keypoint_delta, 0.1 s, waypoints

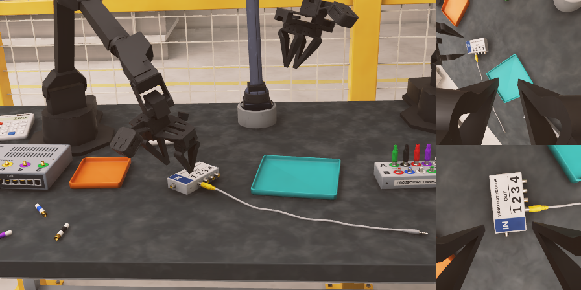R -106 531 1142, 20 96 20, 73 -1 -68, 66. L 141 362 1263, -29 95 -13, 72 31 62, 26. Camera 1389, -2 39 92, 100 4 0

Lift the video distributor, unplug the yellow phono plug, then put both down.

R502533499494503491498501497 L501500499503501503496498498
